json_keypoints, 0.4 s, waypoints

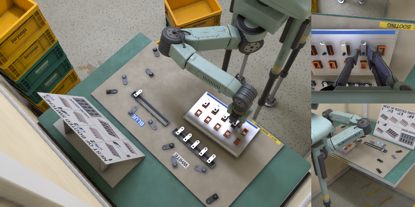R 528 181 55, 0 0 -100, -2 100 0, 25. Base. Camera 1083 375 1376, -27 -35 -90, -68 73 -8
{"arm": {"points": [528.1, 181.2, 174.6, 528.8, 158.5, 54.7, 527.8, 203.3, 54.5]}, "base": [0.0, 0.0, 0.000]}

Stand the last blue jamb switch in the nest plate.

{"arm": {"points": [527.8, 180.4, 176.8, 528.1, 156.8, 56.8, 527.5, 203.8, 56.8]}, "base": [-0.1, 0.1, 0.000]}
